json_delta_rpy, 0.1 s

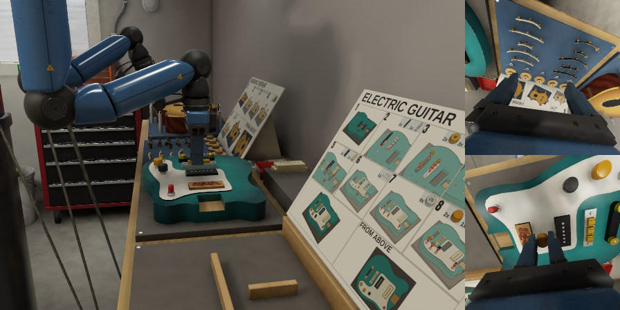R 370 -155 985, 0 1 -100, 14 99 1, 24. L 352 286 1065, 37 0 -93, 0 100 0, 94. Base. Camera 151 -1037 1260, 32 90 -28, 94 -33 1

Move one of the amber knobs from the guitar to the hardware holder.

{"right": {"position": {"x": 7.1, "y": -22.1, "z": -0.1}, "grip": 0.16}}
